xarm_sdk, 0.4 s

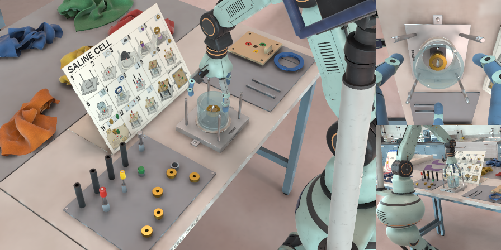R 425 -72 129, 1 1 -100, 87 -49 0, 124, tips 0 -70 147, 60 35 147, -60 35 147. Base. Camera -181 870 1100, 43 -57 -70, -80 -60 -1
arm.set_servo_cartesian([424.6, -72.2, 128.6, 179.8, -0.4, 60.9])
arm.set_gripper_position(741)
arm.move_thumb(0.0, -70.3, 146.8)
arm.move_index(60.5, 34.6, 147.1)
arm.move_middle(-60.3, 35.0, 147.1)
base.move(0.0, 0.0, 0.0)

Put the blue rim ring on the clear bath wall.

arm.set_servo_cartesian([417.7, -144.9, 160.8, 180.0, -0.1, 64.2])
arm.set_gripper_position(746)
arm.move_thumb(0.0, -70.3, 146.7)
arm.move_index(61.3, 34.9, 147.1)
arm.move_middle(-60.8, 35.5, 147.0)
base.move(-0.1, 0.1, 0.0)
